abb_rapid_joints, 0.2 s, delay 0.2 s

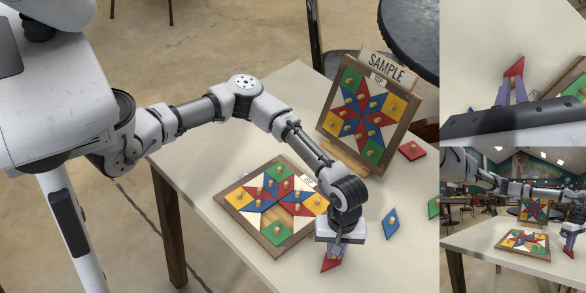R joints -17 83 96 101 -82 -85 -144, 664 -282 831, 0 -1 -100, -87 50 -1, 11. Torso joints 653. Base. Camera 133 -809 1921, 28 64 -71, 91 -42 -2
MoveAbsJ [-17.4,82.9,95.6,100.7,-82.0,-85.3,-143.8], vmax, fine, tool0;
g_MoveTo 11.3;
Set_torso [652.6];
Set_base [0.0,0.0,0.0];

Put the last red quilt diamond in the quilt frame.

MoveAbsJ [-19.2,86.2,92.4,103.8,-85.7,-88.6,-146.1], vmax, fine, tool0;
g_MoveTo 0.5;
Set_torso [653.6];
Set_base [0.1,-0.1,0.0];
